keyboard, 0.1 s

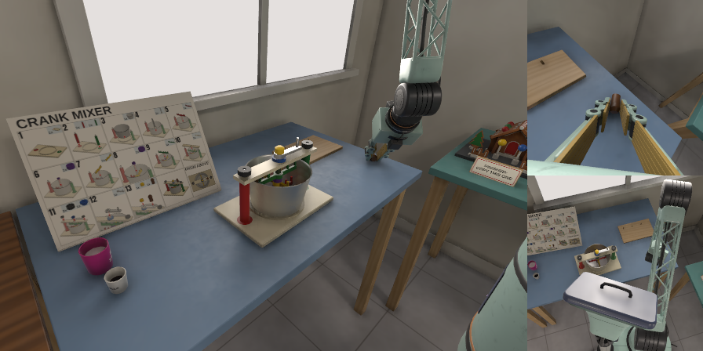R 416 457 946, 7 77 63, 99 0 -11, 25. Base. Camera 488, 2 51 86, 100 -3 0

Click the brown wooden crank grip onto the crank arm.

> r12 x9
